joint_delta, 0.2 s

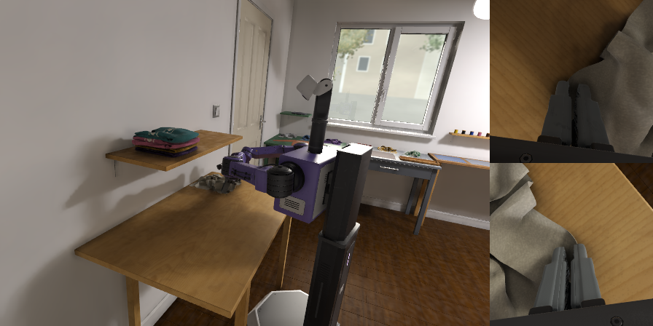R joints 81 43 88 82 43 84 35, 640 -252 17, 33 -9 -94, -27 -96 0, 8. L joints 85 -8 80 53 -74 -105 -36, 581 -46 17, 23 25 -94, 74 -67 0, 8. Torso joints 645. Base. Camera -356 1052 638, 56 -77 -29, -79 -61 7

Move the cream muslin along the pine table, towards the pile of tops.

R498496500496501498502501 L496493499485497505491497
